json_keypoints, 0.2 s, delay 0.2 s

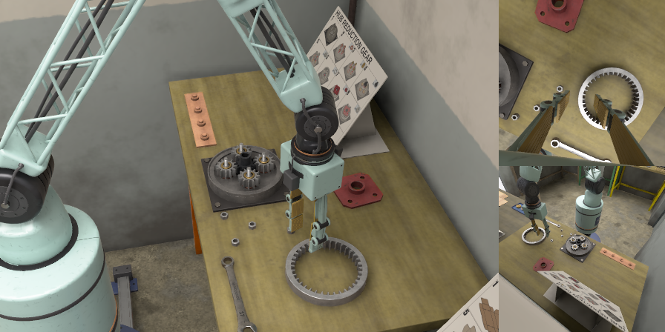R -74 -612 866, 1 1 -100, -94 -35 -1, 65. Camera -1043 -289 1938, 74 -15 -65, -21 -98 -1
{"arm": {"points": [-75.0, -612.7, 986.2, -34.4, -596.9, 866.6, -113.9, -626.8, 865.8]}}

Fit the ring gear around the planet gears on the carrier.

{"arm": {"points": [-73.8, -611.9, 981.1, -34.5, -596.9, 861.0, -113.9, -626.8, 861.3]}}
